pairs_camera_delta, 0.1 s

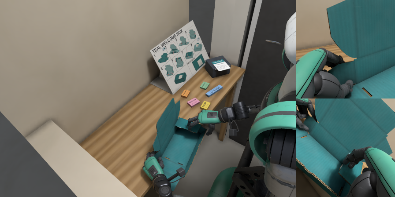R 241 152 1004, -17 64 75, -94 -32 6, 72, tips 15 3 124, 24 91 125, 6 90 125, -10 40 66, -22 39 60. L 47 278 989, 24 -2 97, 72 68 -16, 8, tips 17 -40 122, 24 -64 126, 6 -62 125, -9 -41 64, -22 -40 59. Base. Camera 910, -13 -70 -70

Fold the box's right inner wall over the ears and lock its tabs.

R: position x=-3 y=+1 z=+1 rotation rx=+0.2 ry=-1.1 rz=+1.1 grip=-16 thumb thumb_x=+0 thumb_y=+11 thumb_z=+0 index index_x=+0 index_y=-10 index_z=+0 middle middle_x=+0 middle_y=-11 middle_z=+0 ring ring_x=+0 ring_y=+0 ring_z=+0 little little_x=+0 little_y=+0 little_z=+0 | L: position x=+2 y=+3 z=+4 rotation rx=-0.1 ry=+0.2 rz=+0.0 grip=+8 thumb thumb_x=-2 thumb_y=+8 thumb_z=+3 index index_x=-1 index_y=+2 index_z=+0 middle middle_x=+0 middle_y=+0 middle_z=+0 ring ring_x=+0 ring_y=+0 ring_z=+0 little little_x=+0 little_y=+0 little_z=+0
